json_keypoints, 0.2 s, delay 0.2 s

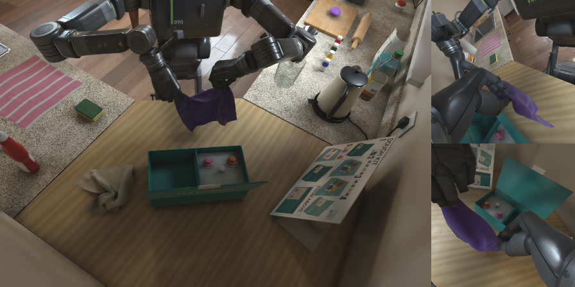R 417 -91 246, -15 34 -93, 98 20 -8, 0, tips 15 40 125, 22 51 126, 7 48 125, -10 43 56, -22 42 51. L 418 54 284, 0 0 -100, 52 85 0, 0, tips 16 -43 122, 23 -57 124, 6 -55 124, -10 -43 56, -22 -42 51. Base. Camera 1045 -199 988, -49 22 -85, 22 97 12
{"right": {"points": [435.2, -131.1, 357.5, 407.3, -92.6, 246.8, 426.8, -88.5, 245.1], "thumb": [14.6, 40.3, 125.0], "index": [22.2, 50.8, 125.9], "middle": [6.7, 47.5, 124.8], "ring": [-10.0, 43.3, 55.7], "little": [-21.8, 41.7, 50.8]}, "left": {"points": [418.1, 53.3, 403.8, 423.1, 62.2, 283.9, 412.7, 45.2, 283.8], "thumb": [15.9, -42.8, 122.1], "index": [22.9, -57.3, 124.1], "middle": [5.7, -55.2, 124.3], "ring": [-10.4, -43.2, 56.1], "little": [-21.9, -41.6, 51.1]}, "base": [0.0, 0.0, 0.000]}

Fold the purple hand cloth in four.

{"right": {"points": [431.0, -118.6, 370.2, 416.6, -108.6, 251.1, 436.4, -106.1, 250.6], "thumb": [18.8, 71.4, 110.3], "index": [19.4, 35.3, 119.5], "middle": [4.2, 34.6, 117.1], "ring": [-10.1, 43.5, 55.5], "little": [-21.4, 41.5, 51.3]}, "left": {"points": [438.0, 59.6, 380.8, 442.4, 69.0, 260.8, 433.6, 51.1, 260.8], "thumb": [18.4, -63.0, 112.3], "index": [21.2, -46.6, 119.9], "middle": [5.2, -44.5, 119.0], "ring": [-10.8, -42.7, 55.7], "little": [-21.5, -41.6, 51.0]}, "base": [-0.1, 0.0, 0.000]}
